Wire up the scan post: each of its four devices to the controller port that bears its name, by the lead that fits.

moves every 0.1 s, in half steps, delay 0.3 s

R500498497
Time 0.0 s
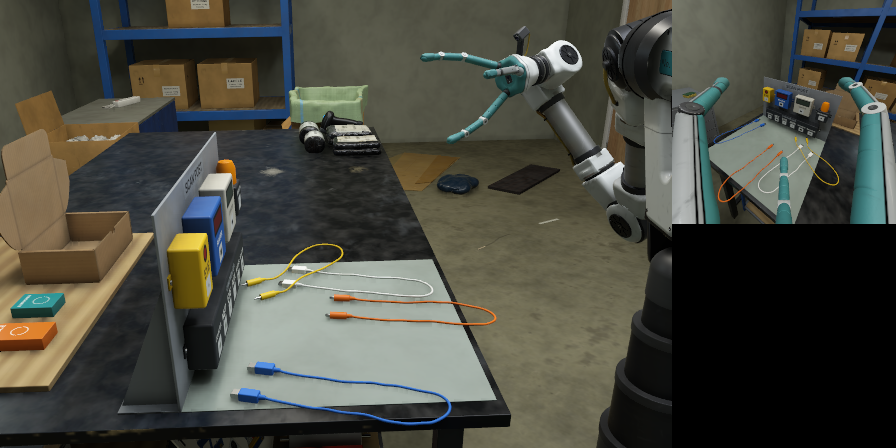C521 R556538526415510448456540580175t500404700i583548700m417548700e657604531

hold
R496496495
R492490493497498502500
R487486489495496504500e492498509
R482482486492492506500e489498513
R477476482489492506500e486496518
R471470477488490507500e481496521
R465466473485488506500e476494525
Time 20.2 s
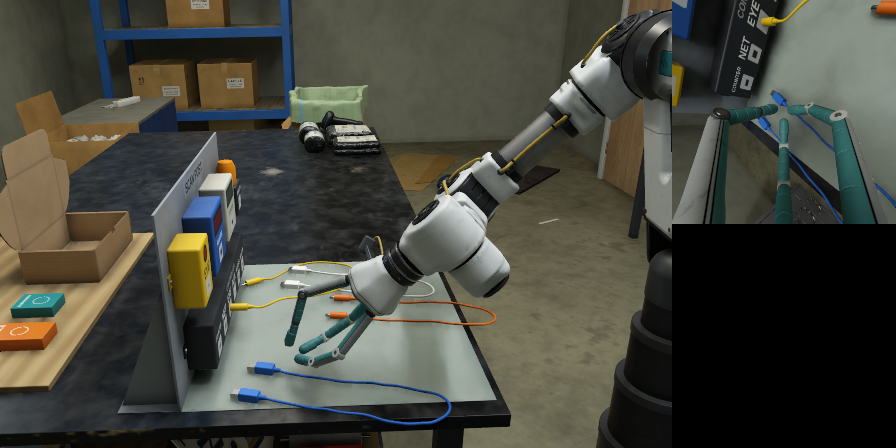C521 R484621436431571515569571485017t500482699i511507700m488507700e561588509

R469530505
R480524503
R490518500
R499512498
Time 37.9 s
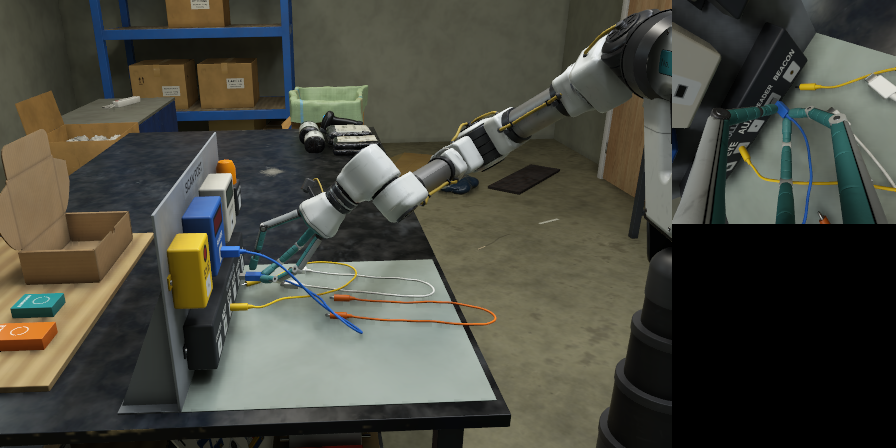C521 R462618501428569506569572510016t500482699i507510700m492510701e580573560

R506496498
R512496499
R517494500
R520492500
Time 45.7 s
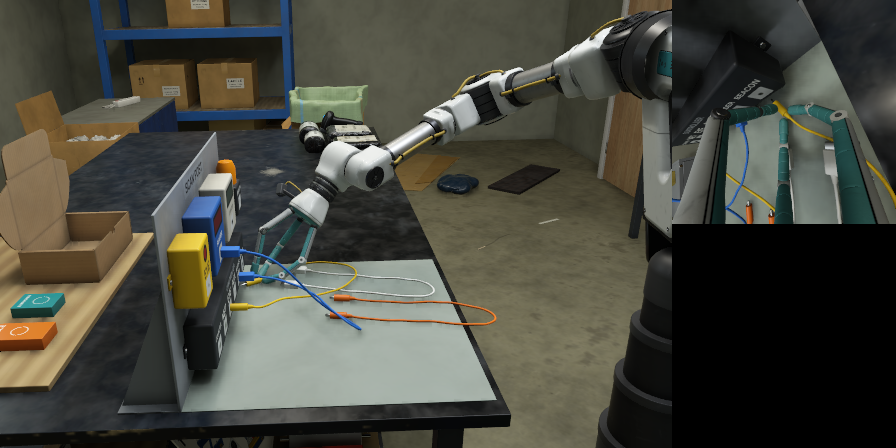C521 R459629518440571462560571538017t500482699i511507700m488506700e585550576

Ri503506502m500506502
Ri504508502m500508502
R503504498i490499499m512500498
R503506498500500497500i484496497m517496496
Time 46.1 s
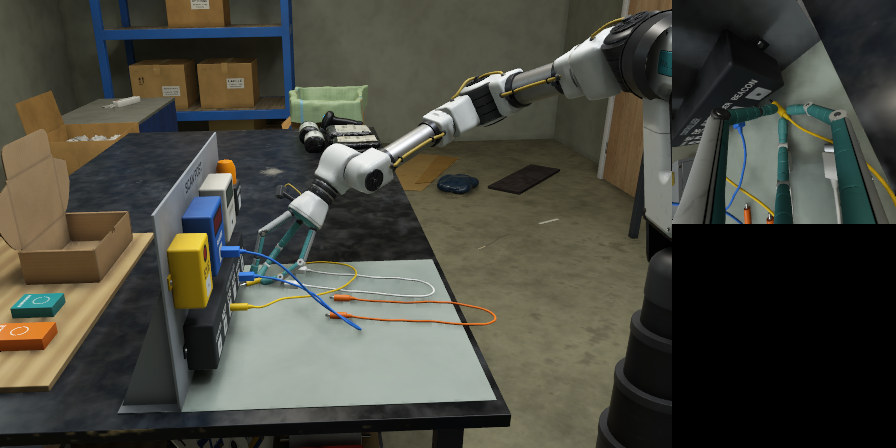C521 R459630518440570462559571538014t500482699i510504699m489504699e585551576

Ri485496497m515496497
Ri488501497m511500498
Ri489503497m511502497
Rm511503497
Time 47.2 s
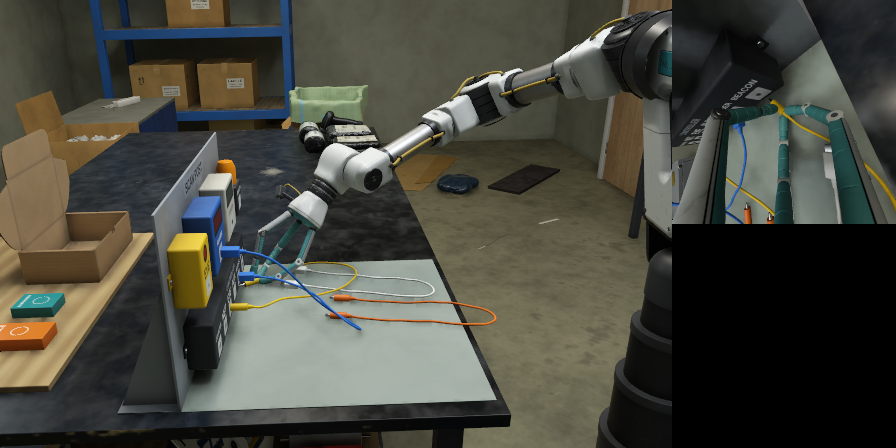C521 R459630518441571462560571538010t500482699i509503700m494503699e585551575

R539420489
R525388477500504500500
R516376468500510500500
R510370460500514500500
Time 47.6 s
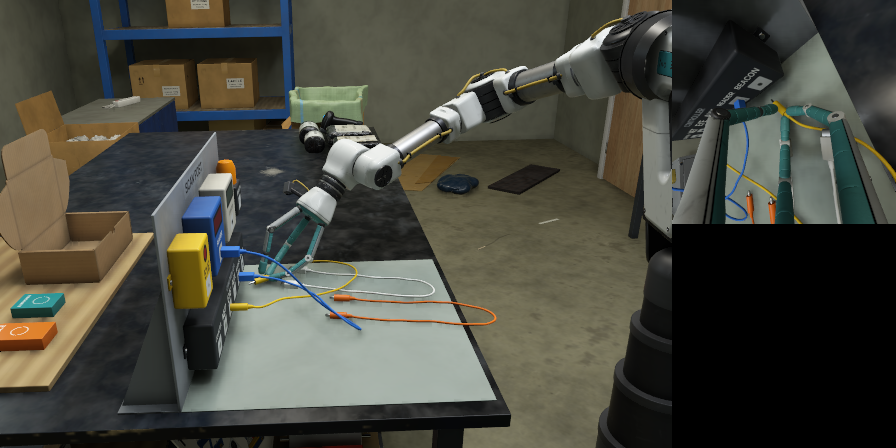C521 R464626517441571462560570538012t500482699i509506700m494506700e588549578

R508372454500518500500
R509382438500520500500
R512396419500522500500
R514420395500522500500
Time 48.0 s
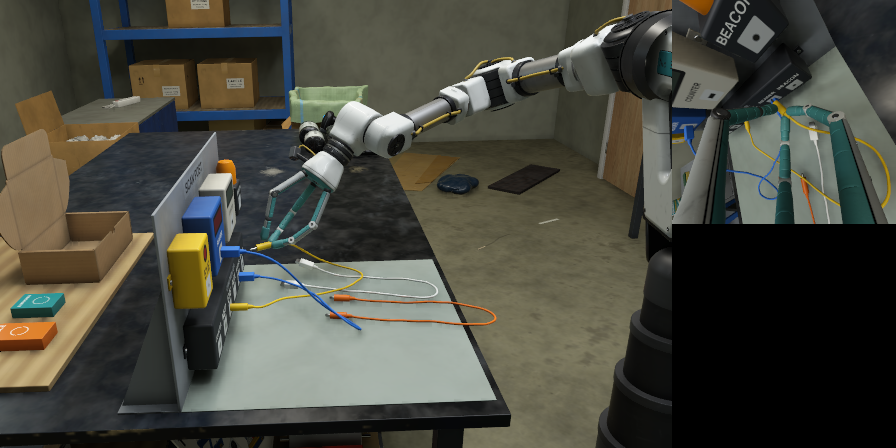C521 R467605512439571466562570534012t500482699i508506700m493506700e591543581

R515444379501524502500
R517470368501524502500e416532440
R516484364501526502500
R518494363500524500500
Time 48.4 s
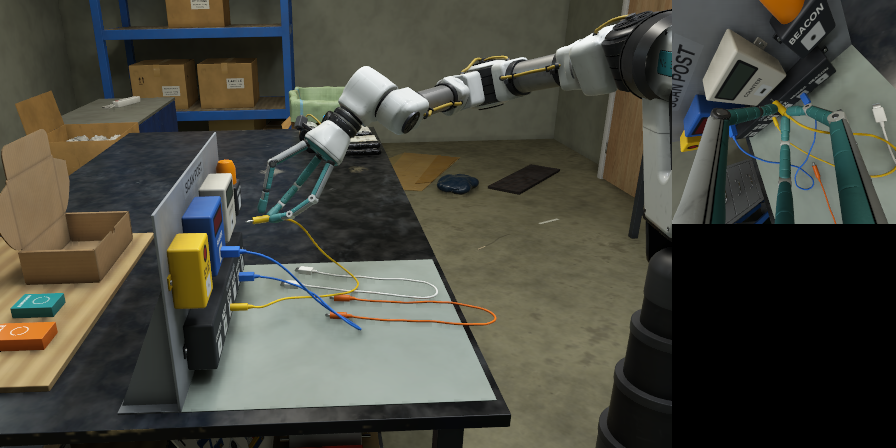C521 R469588499435571474566570526012t500482699i508506700m493506700e585542579

R517498361500524500500
R520498361500524500500
R520498361500522500500
R518498363501520502500
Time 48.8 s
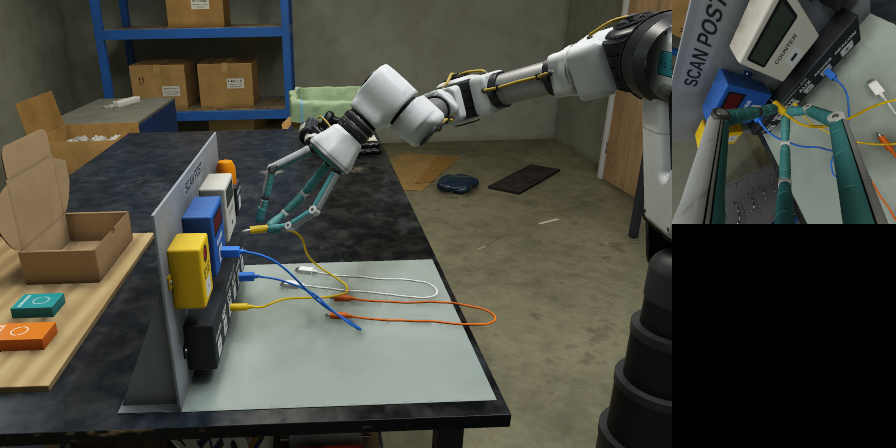C521 R471586476431571485569570516012t500482699i509506700m493506700e569549566

R516500364501518502500
R513504369501514502500
R505506382500510500500
R487508415
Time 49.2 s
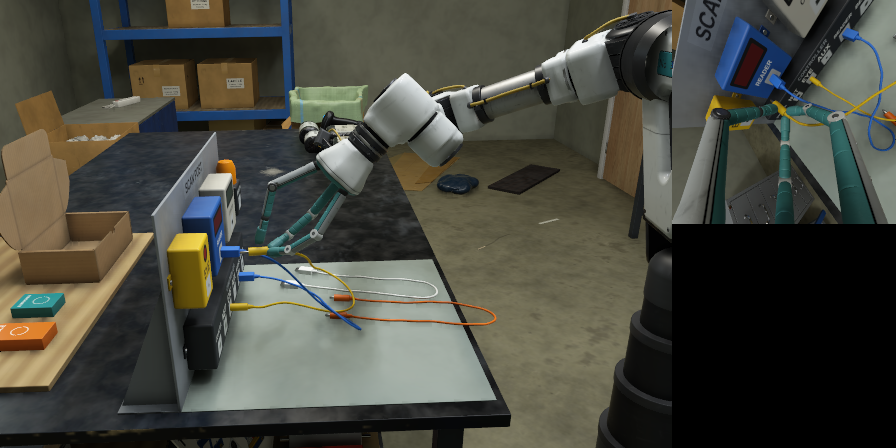C521 R473586452430571494571570506012t500482699i509506700m494506700e552555544

R472506451
R473504480
R485500493
hold
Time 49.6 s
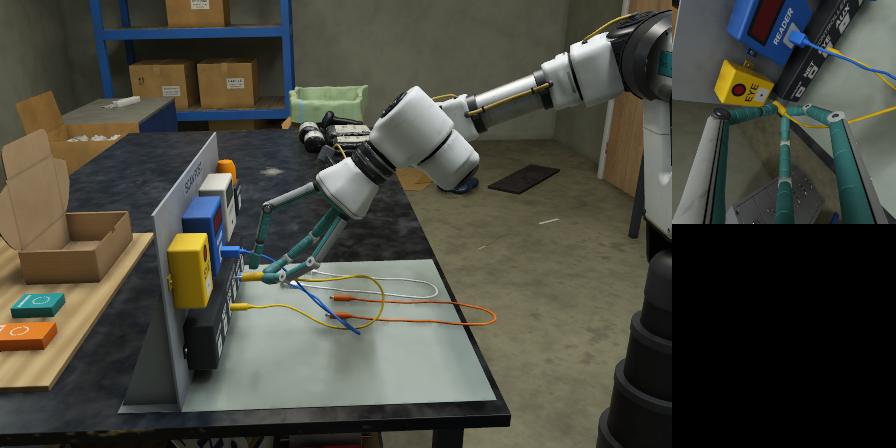C521 R473587434430571499571570502012t500482699i508506700m493506700e543557522

hold
hold
hold
R489498496500504497500
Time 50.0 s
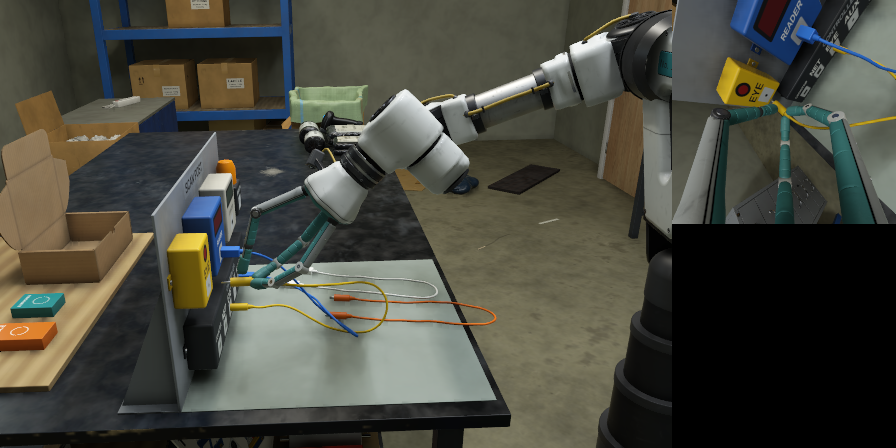C521 R470588433430571498571570502012t500482699i509506700m493506700e542557520

R478498494498506494500
R477498492499506496500
R485498493500504497500
R492500496
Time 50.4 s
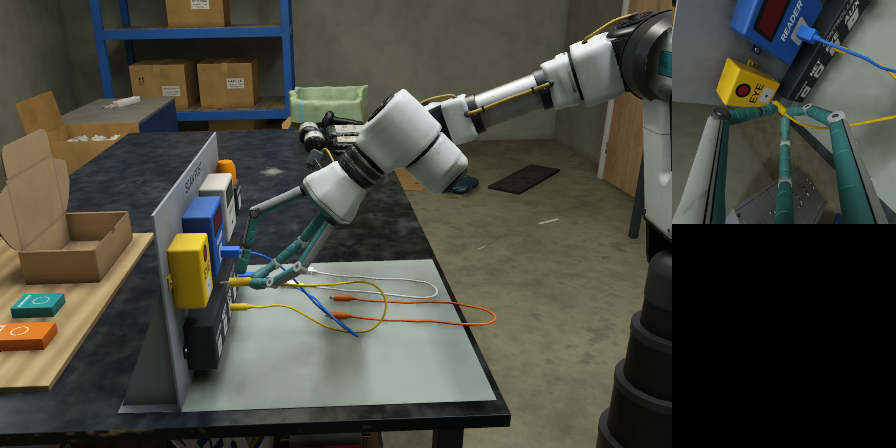C521 R469588433430572499572570502012t500482699i509506700m493506700e542556520

R493500498
R492500496
R490498497
hold
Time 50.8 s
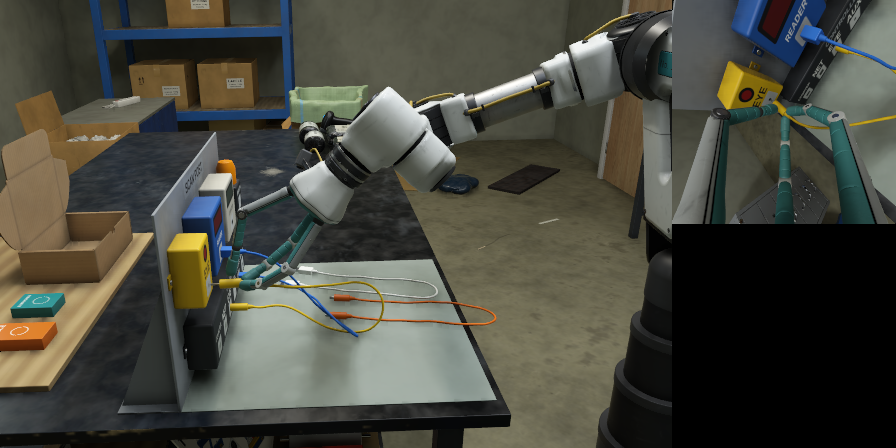C521 R466588432432573500573568500012t500482699i509506700m493506700e541555517

hold
hold
R496498498
R492498499
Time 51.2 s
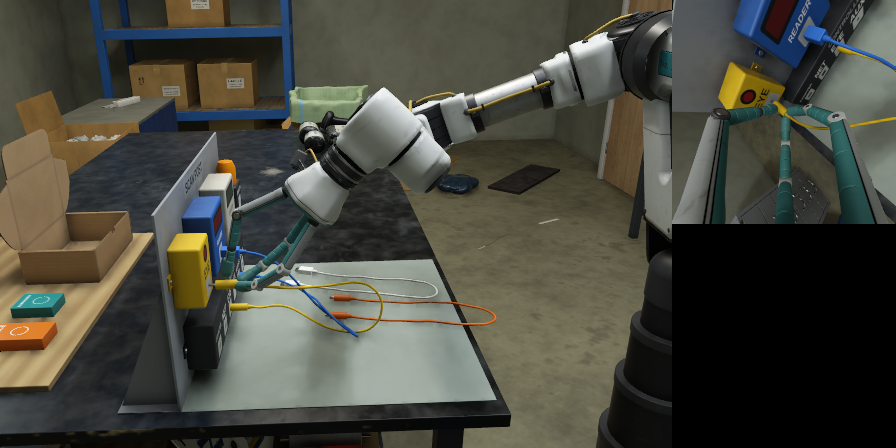C521 R464588432432573500573568500013t500482699i509507700m494507700e540555516

R486496498
R484494499
hold
hold
hold
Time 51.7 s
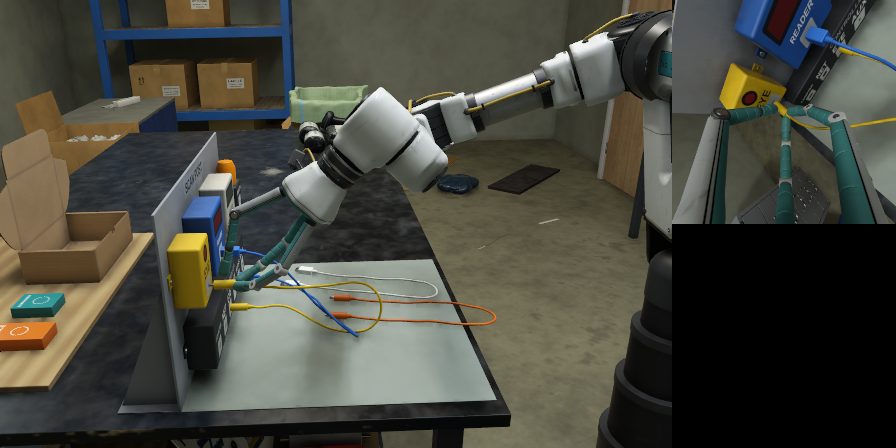C521 R463588432432573500573568500013t500482699i509507700m494508700e540555516

R496498498
R492498499
R474494499
R458488501
R457486502
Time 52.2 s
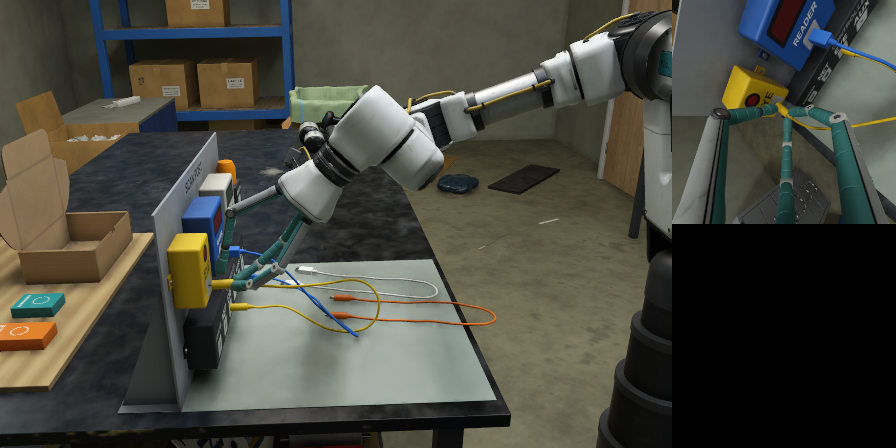C521 R462588432432573500573568500016t500482699i509509700m494511700e540554516

R467486502
R494502499
R520516497
R525518497
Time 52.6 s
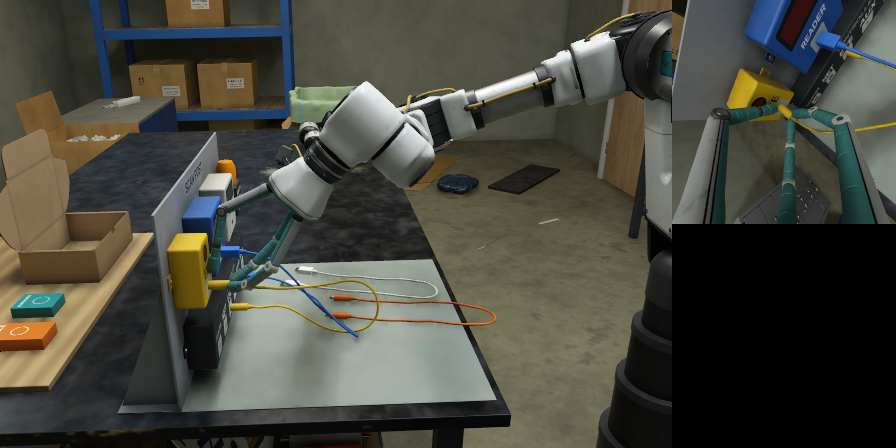C521 R459586432433574500574567500025t500482699i509518700m493518700e539553515

Ri488494496m511493496
Ri488501497m510500497
hold
hold
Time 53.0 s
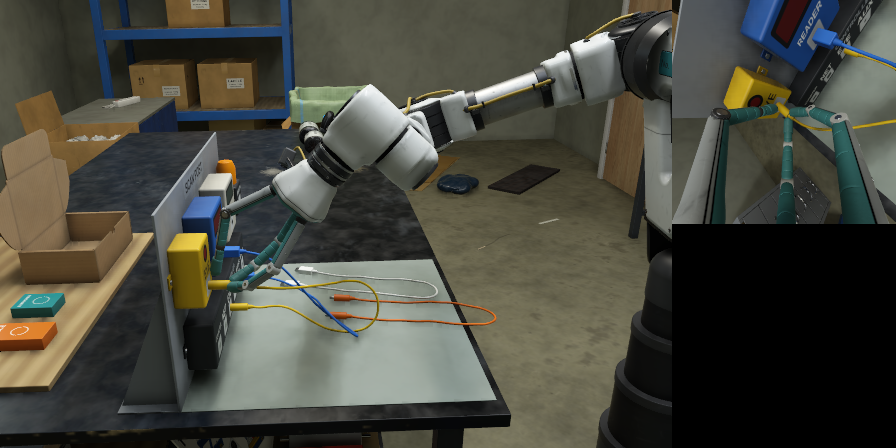C521 R461588432432573500573568500015t500483699i509509700m494510700e540554515

Ri505497499m496502500
R503500498i507495498m495502500
Ri509494497m494503500
Ri504497499m497500500
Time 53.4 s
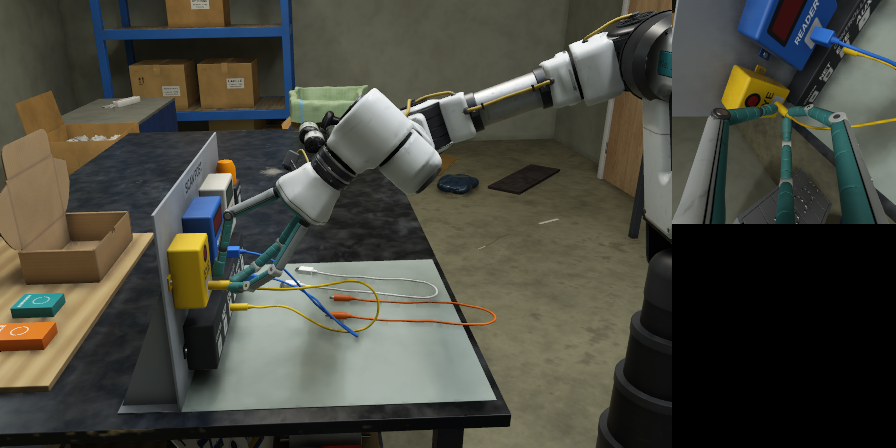C521 R461588432432573500573568500015t500482699i509509700m494510700e540554515

Ri498502501m500497500
Ri495504502m501496500
Rm501496499
hold
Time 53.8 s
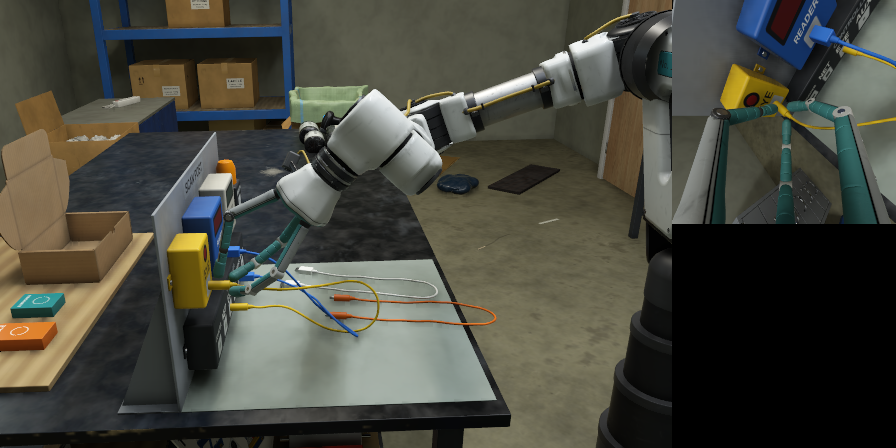C521 R461589432432573500573568500021t500482699i517502698m488512700e540554515

hold
R523480501
R548466507m499500500
R581466522
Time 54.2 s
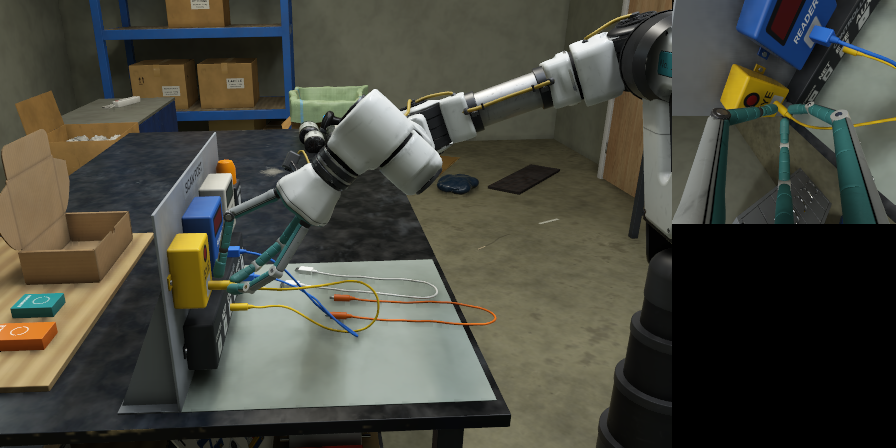C521 R461589432432573500573568500017t500482699i512506700m489507699e540554515

R601482542500502500500
R601504570500506500500
R588516592500508500500
R562522611501508502500
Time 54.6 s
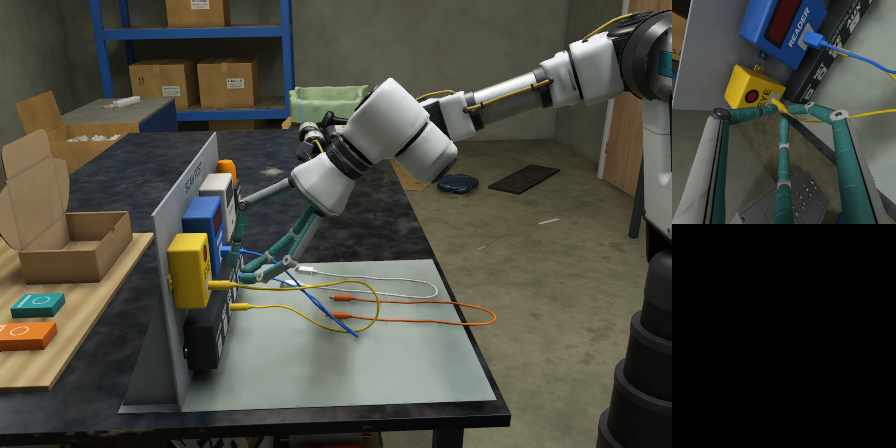C521 R468585433431573500573569500017t500482699i512506700m489507699e541554518

R543524622501508502500
R527524627501508502500
R518522629501508502500e580504612
R513522629503508500500
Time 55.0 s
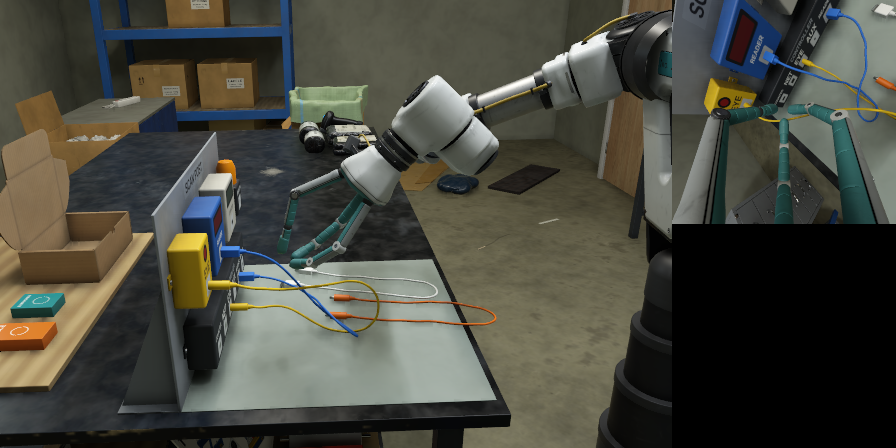C521 R484586448431572502572569497017t500482699i512506700m488507699e548558533

R512522631503508500500
R513526629501508502500
R514532627501508502500
R516550620501508502500
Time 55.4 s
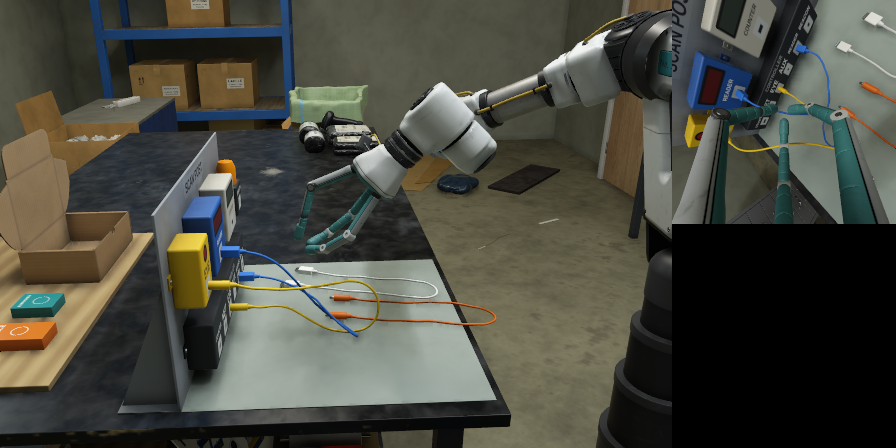C521 R487591471430572506571570494017t500482699i512506700m488507699e561559552

R517568607
R517590587500506500500
R513602565501506502500
R502598540
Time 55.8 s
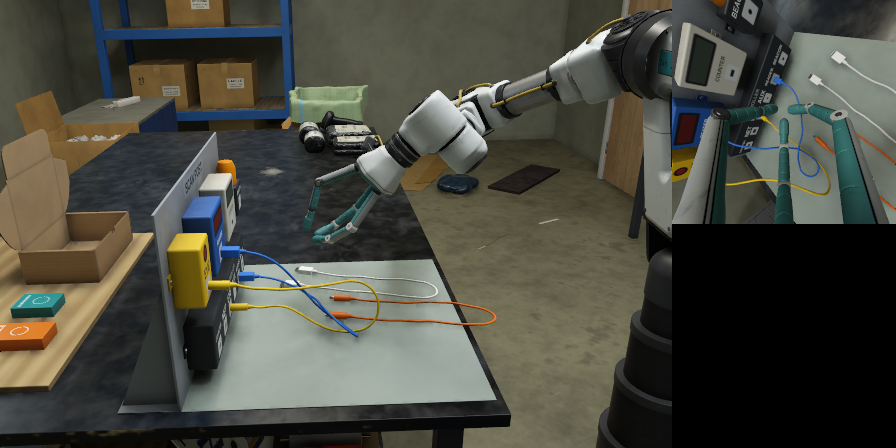C521 R490597495430571509571570491017t500482699i512506700m488507699e578557569

R495582524
R493550510500500500500
hold
hold
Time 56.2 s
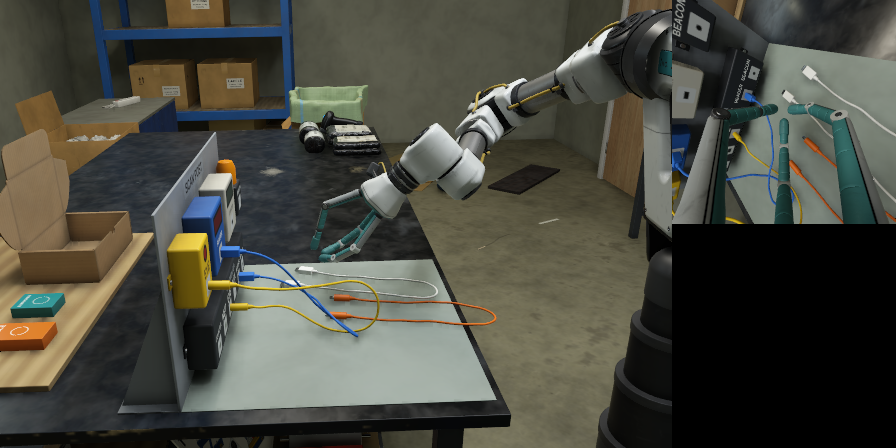C521 R492614508430571512570571489017t500482699i512506700m488507699e591558575

hold
hold
R487508499
R471518501
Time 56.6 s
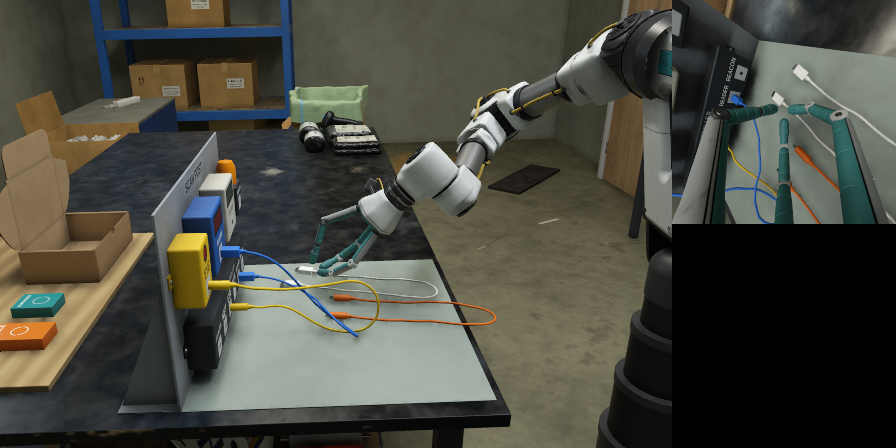C521 R491621510430571512570571489017t500482699i512506700m488507699e592560575

R459528505498500501500
R456532505
R465532503
R474528502
R486520501
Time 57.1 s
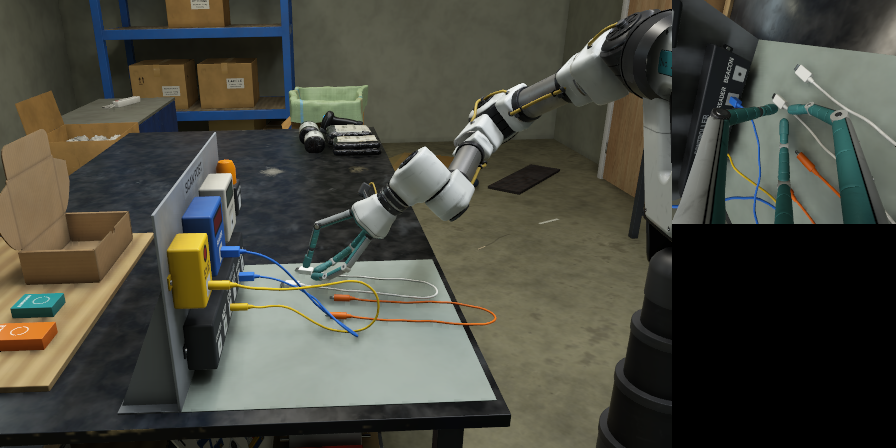C521 R486624510430571512570571488017t500482699i512506700m488507699e590561573

R494514499
R499508498
Rm500500501
Ri500503501m500502502
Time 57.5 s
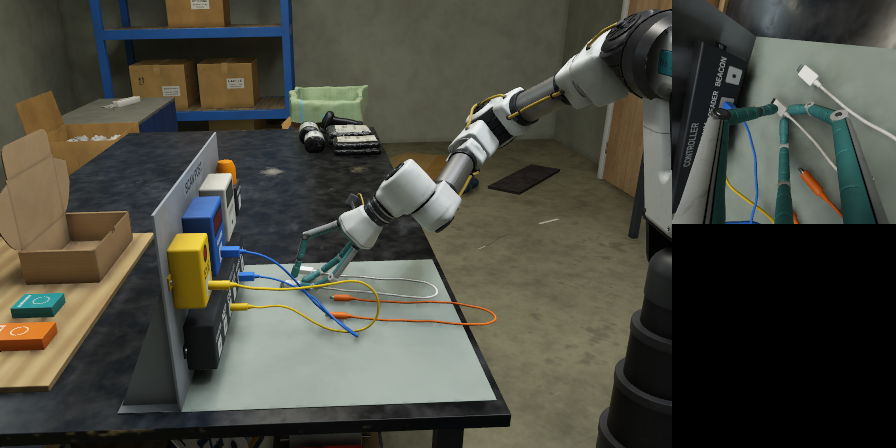C521 R481629511430571511570571488017t500482699i512506700m488507699e589563571

Ri499505501m499504502
R502502499i499507501m498506502
Ri486499497m511498498
Ri481496495m517495496
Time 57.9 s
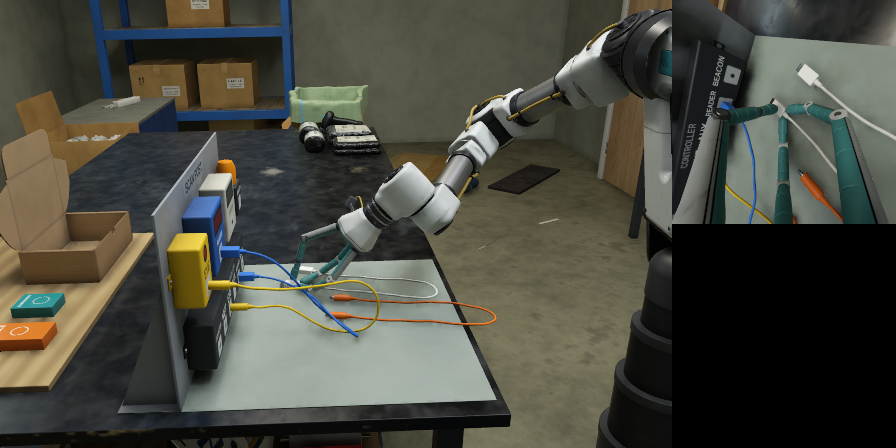C521 R480630511430570511569571488015t500482699i511504699m489505699e588564571

Ri485496496m515495496
Ri489499497m513500496
Ri490501498m513502497
Rm512502497
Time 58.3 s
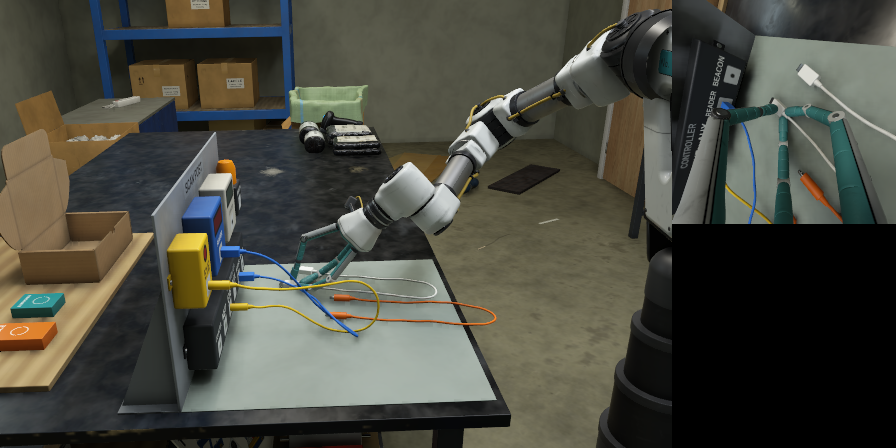C521 R480630511430570511569571488010t500482699i507504699m492503700e588564571

hold
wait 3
R503482498
R506458495
R508424491
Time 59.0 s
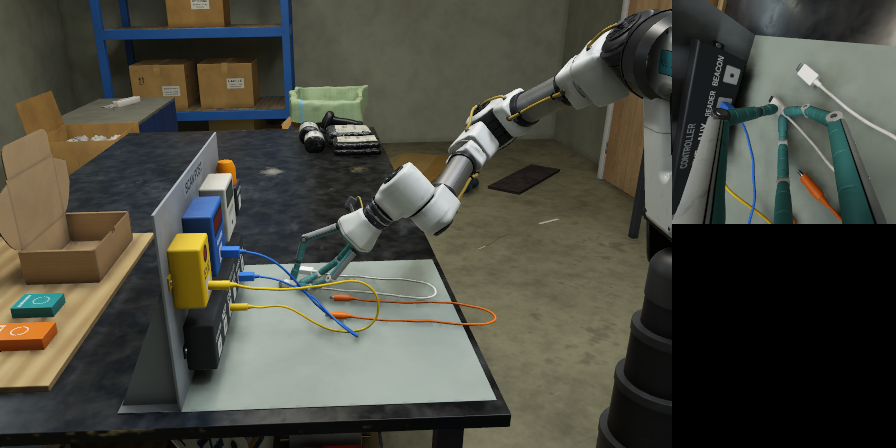C521 R481630511430570511569571488009t500482699i506503699m492502700e588564571

R509398486
R511380477500498500500
R509372471502496499500
R508370464502494499500
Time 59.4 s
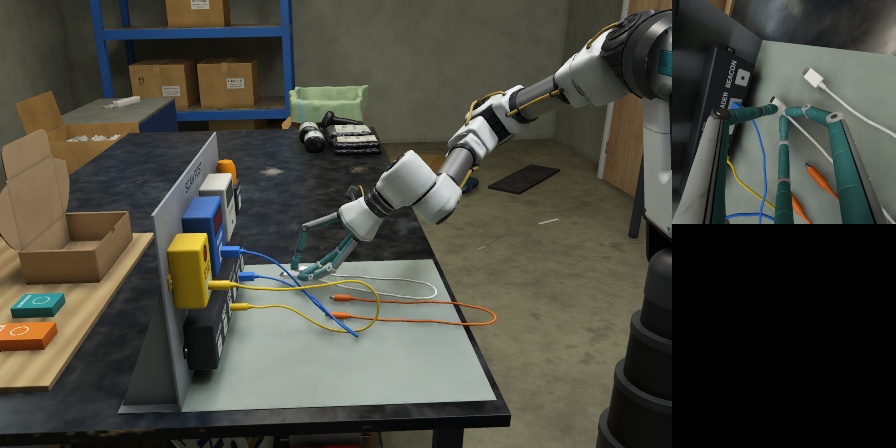C521 R481622510430571511570571488010t500482699i507505700m493504700e588562572

R509376451502492499500
R508392427500492500500e446470480
R509414404500492500500
R506444384500492500500
